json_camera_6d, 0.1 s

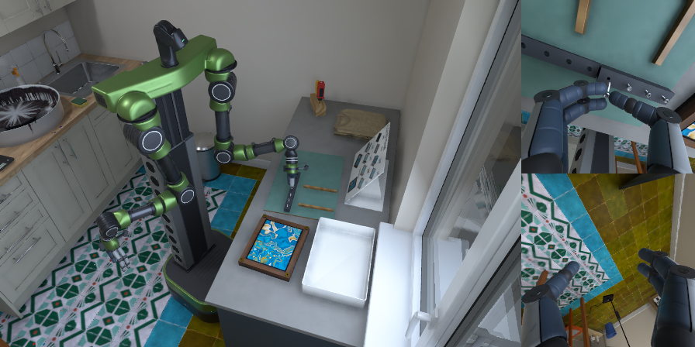R -616 392 1635, 21 89 41, 74 13 -66, 84, tips 0 -51 146, 12 50 147, -12 50 147. L 161 61 1960, 4 74 67, -1 68 -74, 2, tips 0 10 130, 12 -10 131, -12 -8 130. Base. Camera 1443, -3 -74 -67
{"right": {"position": [-0.616, 0.392, 1.635], "rotation": [0.639, -0.438, 0.632, 0.741, 0.130, -0.658], "gripper": 0.084, "thumb": [0.000, -0.051, 0.146], "index": [0.012, 0.050, 0.147], "middle": [-0.012, 0.050, 0.147]}, "left": {"position": [0.161, 0.061, 1.960], "rotation": [0.999, -0.022, -0.028, -0.005, 0.676, -0.737], "gripper": 0.002, "thumb": [0.000, 0.010, 0.130], "index": [0.012, -0.010, 0.131], "middle": [-0.012, -0.008, 0.130]}, "base": [0.000, 0.000, 0.000]}

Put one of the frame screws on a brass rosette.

{"right": {"position": [-0.616, 0.392, 1.635], "rotation": [0.639, -0.437, 0.633, 0.741, 0.130, -0.658], "gripper": 0.084, "thumb": [0.000, -0.051, 0.146], "index": [0.012, 0.051, 0.147], "middle": [-0.012, 0.050, 0.147]}, "left": {"position": [0.158, 0.065, 1.931], "rotation": [0.999, -0.025, -0.030, -0.005, 0.684, -0.729], "gripper": 0.000, "thumb": [0.000, 0.009, 0.129], "index": [0.012, -0.009, 0.130], "middle": [-0.012, -0.008, 0.130]}, "base": [0.000, 0.000, 0.000]}
